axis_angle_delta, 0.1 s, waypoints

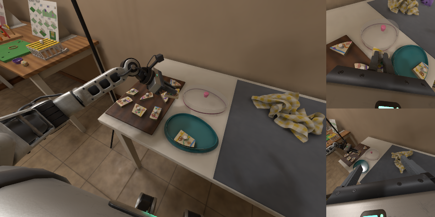R 325 -406 385, 75 49 -44, 54 -84 0, 110. L 540 105 102, 34 -72 -61, -90 -43 0, 14. Base. Head 17 49. Camera 114 23 475, 62 19 -76, 29 -96 0

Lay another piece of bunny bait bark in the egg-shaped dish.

right position: 0.1 0.1 0.0
left position: -2.5 -2.3 0.0; rotation: 0.00 0.01 -1.00 9.0; gripper: 0.9
base: 0.0 0.0 0.0
head: -0.9 -0.3
